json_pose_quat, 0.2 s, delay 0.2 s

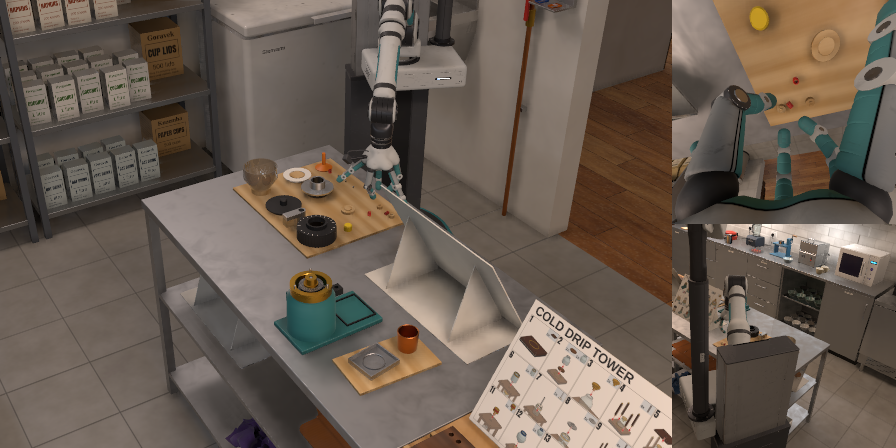R 697 -193 883, -1 0 -100, -70 71 0, 40, tips 0 -28 147, 113 -37 129, 16 22 147, -17 23 146, -111 -36 131. Base. Camera 2788 -667 2146, -83 14 -54, 16 99 1
{"arm": {"position": [0.697, -0.193, 0.883], "rotation": [0.004, 0.378, -0.926, -0.001], "gripper": 0.040, "thumb": [0.000, -0.028, 0.147], "index": [0.113, -0.037, 0.129], "middle": [0.016, 0.022, 0.147], "ring": [-0.017, 0.023, 0.146], "little": [-0.111, -0.036, 0.131]}, "base": [0.000, 0.000, 0.000]}

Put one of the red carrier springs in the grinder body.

{"arm": {"position": [0.692, -0.185, 0.870], "gripper": 0.033, "thumb": [0.000, -0.023, 0.147], "middle": [0.013, 0.018, 0.147], "ring": [-0.014, 0.019, 0.146], "little": [-0.112, -0.037, 0.129]}}
